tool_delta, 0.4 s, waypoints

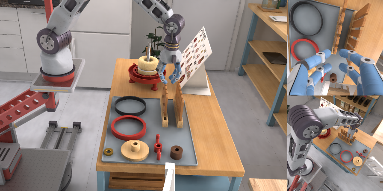R 144 629 1167, 0 100 1, 98 0 22, 17, tips 18 -16 146, 18 17 146, -18 16 146, -18 -16 146. Base. Camera 859, 3 53 85, 100 -5 0

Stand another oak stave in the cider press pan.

R476495566500499525499i500500500m500500500r500500500 B500500500
